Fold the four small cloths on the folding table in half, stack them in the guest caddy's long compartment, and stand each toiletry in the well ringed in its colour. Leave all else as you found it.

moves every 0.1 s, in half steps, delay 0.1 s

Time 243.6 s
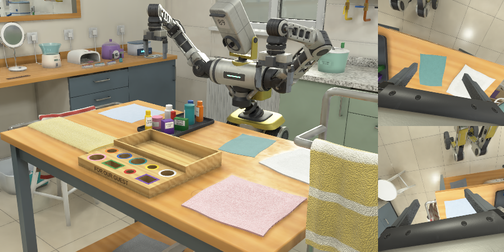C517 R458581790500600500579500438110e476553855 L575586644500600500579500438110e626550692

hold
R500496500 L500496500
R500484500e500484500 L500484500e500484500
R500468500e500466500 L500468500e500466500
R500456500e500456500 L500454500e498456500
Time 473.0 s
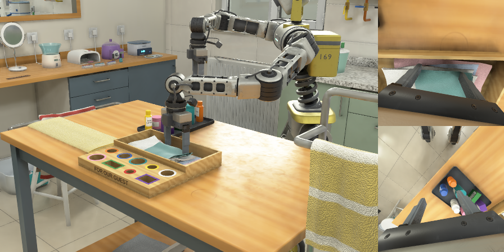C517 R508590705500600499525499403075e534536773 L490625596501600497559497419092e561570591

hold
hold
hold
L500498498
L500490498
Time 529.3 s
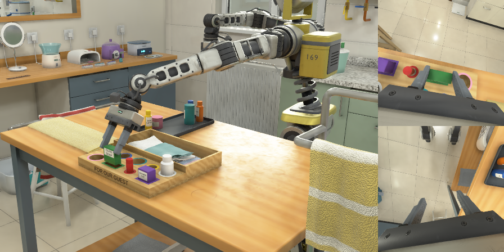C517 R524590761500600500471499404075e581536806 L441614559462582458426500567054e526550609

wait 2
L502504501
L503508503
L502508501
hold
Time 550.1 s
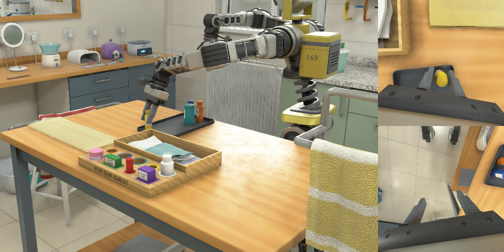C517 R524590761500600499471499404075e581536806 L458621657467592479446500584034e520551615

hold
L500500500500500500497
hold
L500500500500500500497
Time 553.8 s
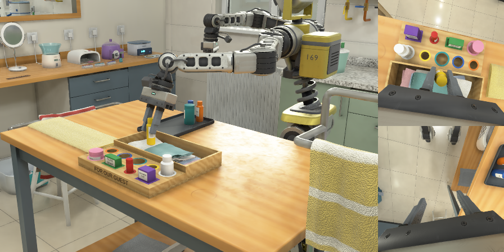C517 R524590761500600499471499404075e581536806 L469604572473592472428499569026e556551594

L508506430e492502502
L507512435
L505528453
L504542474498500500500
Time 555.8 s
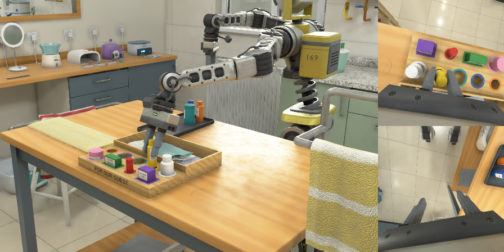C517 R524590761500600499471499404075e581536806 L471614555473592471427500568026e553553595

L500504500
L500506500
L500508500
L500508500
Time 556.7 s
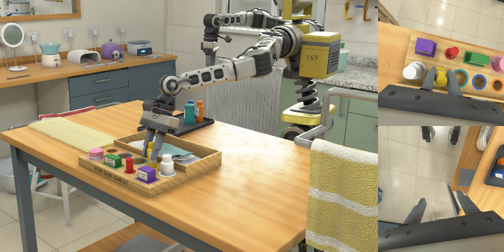C517 R524590761500600499471499404075e581536806 L471617555473592471427500568026e552553595

L500510500
L500510500
L500510500
L500508500
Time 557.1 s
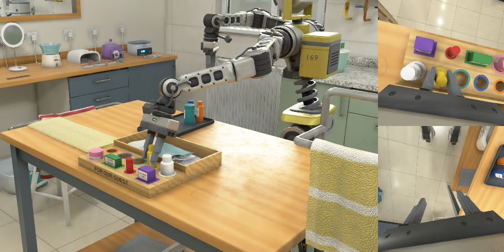C517 R524590761500600499471499404075e581536806 L471619555473592471427500568026e552553596

L500506500
L500506500
hold
hold
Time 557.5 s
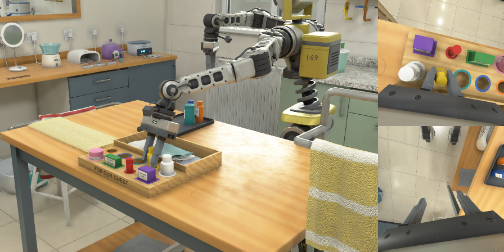C517 R524590761500600499471499404075e581536806 L471620555473592471427500568026e551554596

L500500500500500500512
hold
hold
hold
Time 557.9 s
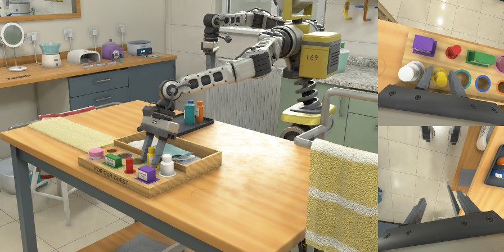C517 R524590761500600499471499404075e581536806 L471620555473592471427500568038e551554596

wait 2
L500488502
L505476505
L514460515
L525448525e540494488
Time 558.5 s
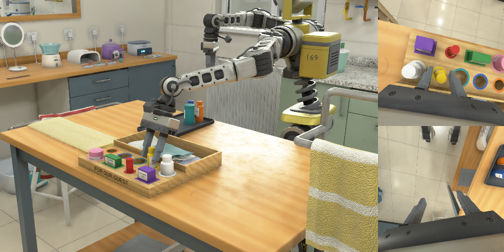C517 R524590761500600499471499404075e581536806 L472617556473592471427500568038e553553595

L533446533e549494488
L535450543e549494490
L531464558e544494493
L526480572e534496496
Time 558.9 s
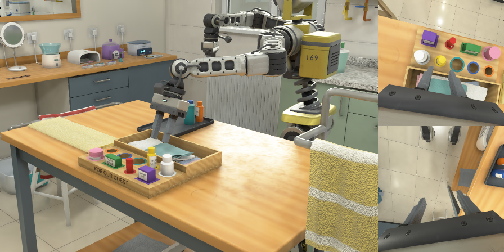C517 R524590761500600500471499404075e581536806 L478606563473592471427500568038e563552593

L520492582e526496498
L515498587502502500503e512498499
L512500590502504500500e506494499
Re500502500 L512502592500504498505e502498500
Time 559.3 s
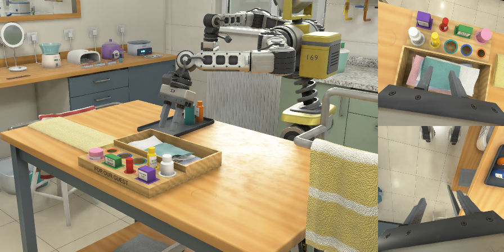C517 R524590761500600500471500404075e581536806 L483603583472592472428499569041e570551592

L513502594500504498500
L513502596502504500503
L515504595502506500500
L512502598502506500503e476502502
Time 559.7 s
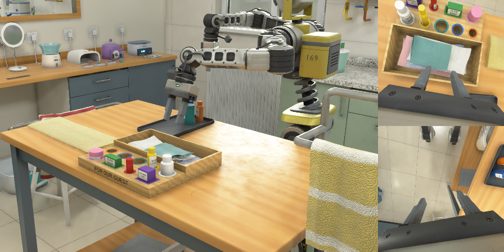C517 R524590761500600500471499404075e581536806 L486604601472592472429500571047e569550592

L512502598500504500500e462504505
L513502598500504500500e456502507
L513500596502506500500e449502510
L513502596502506500505e440500515
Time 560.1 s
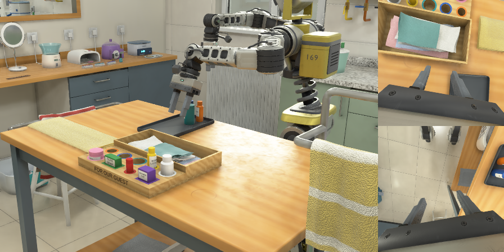C517 R524590761500600500471499404075e581536806 L489604626470592473433500574050e561550593

L513502598e431498519
L513502596500504500500e424498525
L513502594500506500500e419498532
L512502592
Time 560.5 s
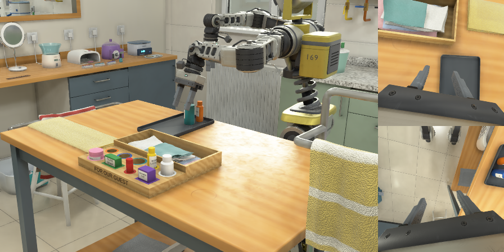C517 R524590761500600500471499404075e581536806 L492604645469592474435499576055e546550597

L512500590502504500500
L512502590500504500500
L513502585
L512506582
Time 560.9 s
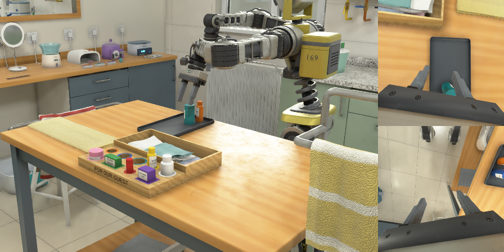C517 R524590761500600500471500404075e581536806 L495604665469592475437500578055e527549608

L510520574502502500500
L508536560e452502557
L505552536
L499560515
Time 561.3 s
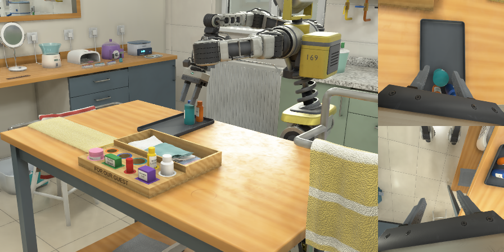C517 R524590761500600500471499404075e581536806 L497610682468592476438500578055e514550623

L500550502
L500530500
L500514500
L500506500
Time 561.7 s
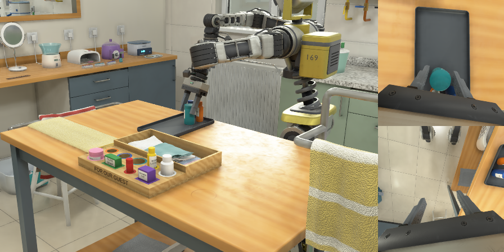C517 R524590761500600500471499404075e581536806 L497620683469592476438499579055e511553626

hold
hold
hold
L500500500500500500497
hold
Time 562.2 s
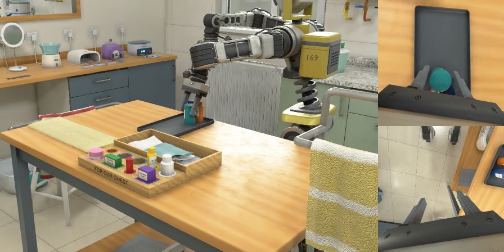C517 R524590761500600499471499404075e581536806 L497620683469592476438499579055e511553626

L500500500500500500497
hold
L500500500500500500497
hold
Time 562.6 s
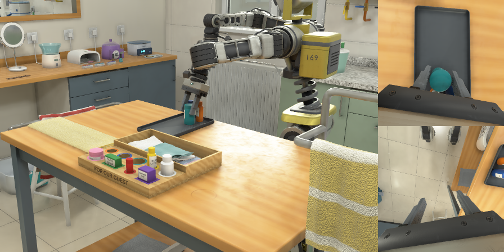C517 R524590761500600499471499404075e581536806 L497620683468592476438499579049e511553626

L500500500500500500497
hold
L500500500500500500497
hold
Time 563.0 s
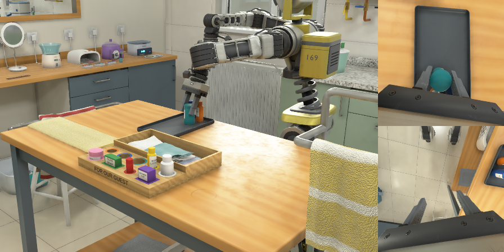C517 R524590761500600499471499404075e581536806 L497620683468592476438499579043e511553626

L500500500500500500497
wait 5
L500496498
L500488498
L500468500
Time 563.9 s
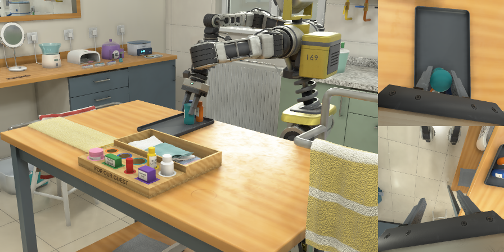C517 R524590761500600499471499404075e581536806 L497619683469592476438499579041e512553626

L500448500
L501440498
L498438490
L491448471
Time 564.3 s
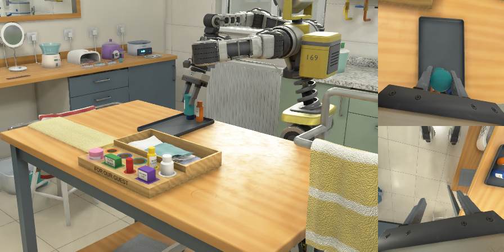C517 R524590761500600499471499404075e581536806 L497608682468592476438499579041e513550624

L484464452500498498500
L480482437
L477494431500496500500
L476500428
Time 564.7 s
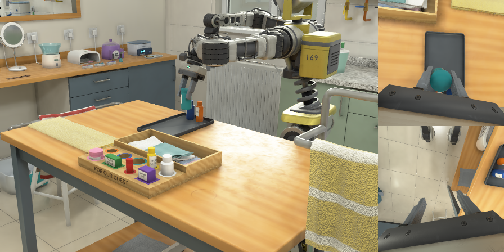C517 R524590761500600499471499404075e581536806 L494601673470592476437500578041e520548615

L476502426498498500500
L475502424498496500500
L475500424
L475500424500498500500e558506469
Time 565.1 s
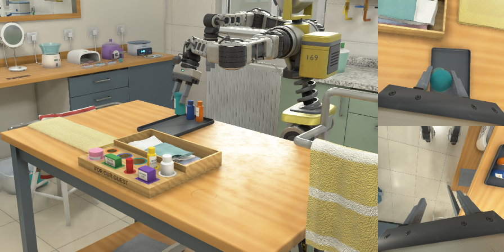C517 R524590761500600499471499404075e581536806 L488602654470592474435500576041e533549604

L475502422500496500500e557508474
L474502420e550506477
L474500420e543504483
L474500420500498500500
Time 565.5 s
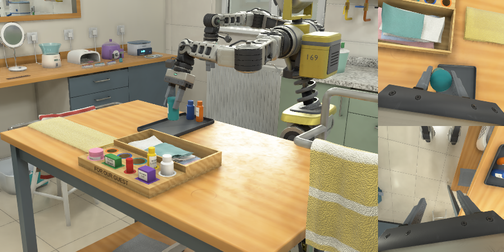C517 R524590761500600499471499404075e581536806 L482602637471592474434500575041e545550598

L474502420500496500500
L474502420499496502500
L475500422499496502500
L475500422e516504496
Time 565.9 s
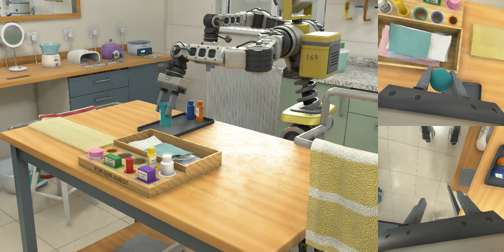C517 R524590761500600499471499404075e581536806 L476602618471592473432500573041e553550595

L475500422500498500500e510506498
L475500422500496500500e504504499
L475500424e498502500
L476500426500498500500
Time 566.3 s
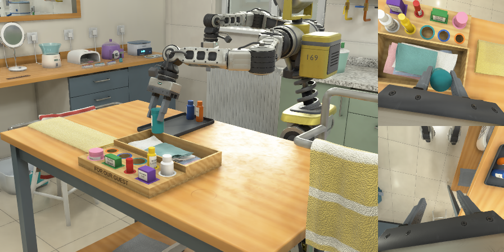C517 R524590761500600499471499404075e581536806 L471602603472592473430500572041e555551595

L476500426500496500500
L476500428
L477500430498498500500
L477502431
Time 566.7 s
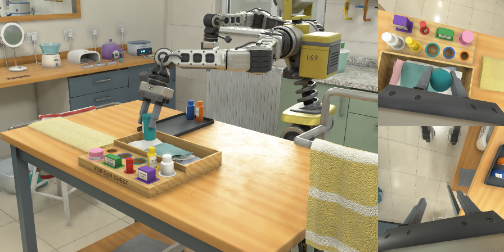C517 R524590761500600499471499404075e581536806 L465603584473592472429500570041e552550595

L478502433
L480506437
L482514443
L486530460
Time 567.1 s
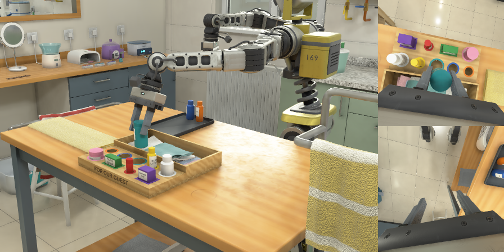C517 R524590761500600499471499404075e581536806 L460604570473592472429500570041e547550597

L492542477
L498534490
L500518498
L500508500
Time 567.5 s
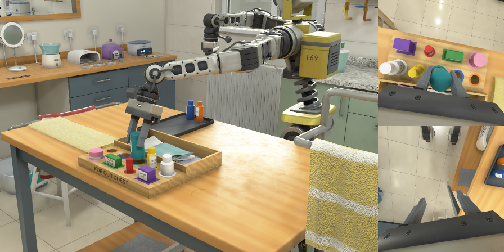C517 R524590761500600500471499404075e581536806 L458611565473592472429500570041e543550599

hold
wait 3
L500502502
L500506502
L500506502
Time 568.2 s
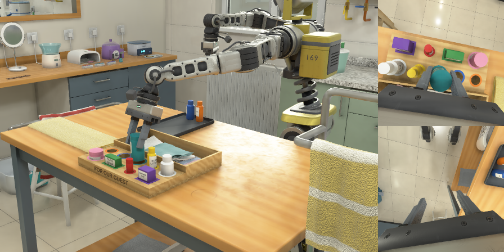C517 R524590761500600499471499404075e581536806 L458612565473592472429500570041e542550599

L500504500
L500502500
L500502500
hold
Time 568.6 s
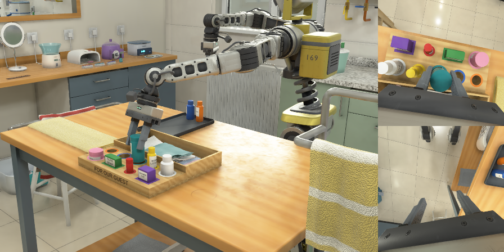C517 R524590761500600499471499404075e581536806 L459613566473592472428500570041e542550599

hold
hold
L498502500
L498506500
L500508500
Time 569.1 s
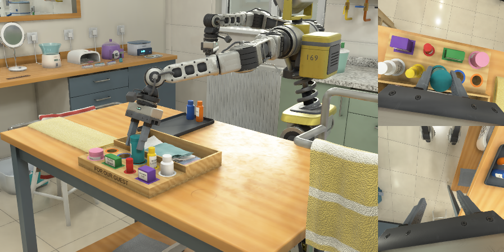C517 R524590761500600499471499404075e581536806 L458614566473592472429500570041e542550599

L500506500
L500506500
hold
hold
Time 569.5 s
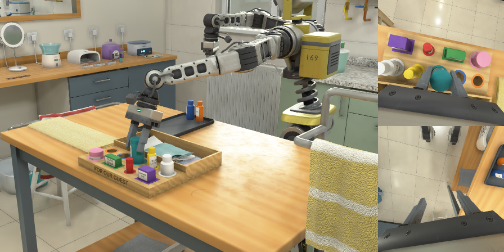C517 R524590761500600499471499404075e581536806 L458615566473592472429500570041e542550599

hold
L500504500e502506501
L500510500e502508501
L500512500
L500510500
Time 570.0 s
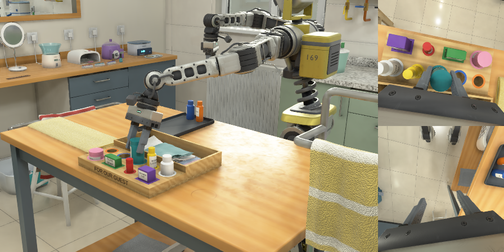C517 R524590761500600499471499404075e581536806 L458616566473592472429500570041e542551599

L500510500
L502510500
L500508500
L500506500
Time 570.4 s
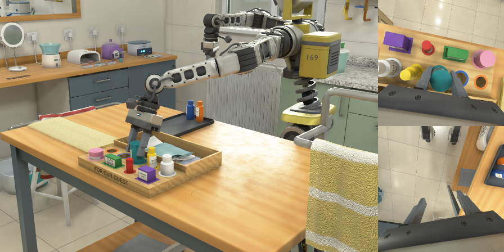C517 R524590761500600499471499404075e581536806 L458619566473592472429500570041e541551600

hold
hold
L500502500500500500510
hold
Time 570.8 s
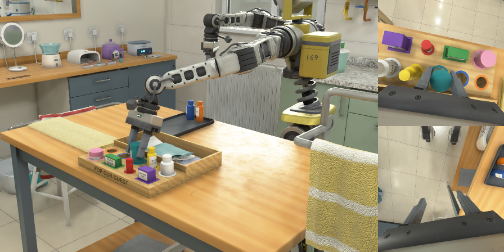C517 R524590761500600499471499404075e581536806 L458619566472592472429500570041e541551600

hold
hold
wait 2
L502488501
L505476505
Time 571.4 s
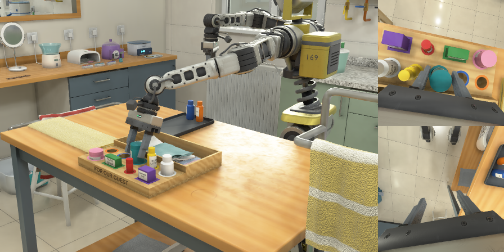C517 R524590761500600499471499404075e581536806 L458619566473592472429500570051e541551600

L514462513
L523452525
L531450534
L534454539
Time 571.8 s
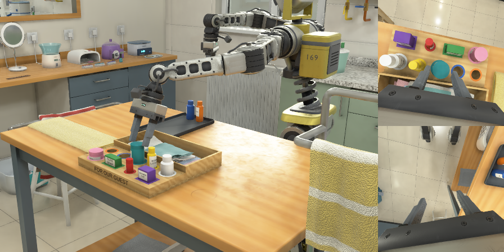C517 R524590761500600499471499404075e581536806 L462610570472592472429500570051e547551597

L533466550
L530480563e535504491
L526490572
L521496577
